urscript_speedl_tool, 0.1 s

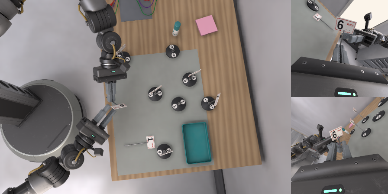R -128 897 93, 62 0 79, 58 68 -46, 19. L -127 916 139, 0 49 -87, -85 -47 -26, 3. Camera 1037, 0 99 15, 100 0 0

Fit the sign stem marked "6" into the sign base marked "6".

speedl(in_tool([0.006, 0.000, 0.066, 0.03, -0.03, 0.01]), a=5) # right
rq_move(211) # right
speedl(in_tool([0.000, 0.000, 0.000, 0.00, 0.00, 0.00]), a=5) # left
rq_move(255) # left
